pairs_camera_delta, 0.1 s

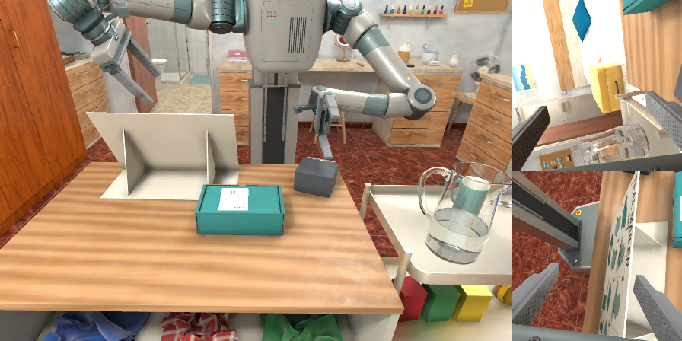R -291 -236 882, 42 50 75, -2 84 -54, 100. L 223 -101 934, -2 62 -79, 0 79 62, 128. Base. Camera 547, 1 -88 -47

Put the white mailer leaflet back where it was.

R: position x=-1 y=-24 z=+1 rotation rx=+0.1 ry=-0.4 rz=-0.3 grip=+28 | L: position x=+0 y=+0 z=+0 | base forward=+0 left=+0 turn_left=+0.0
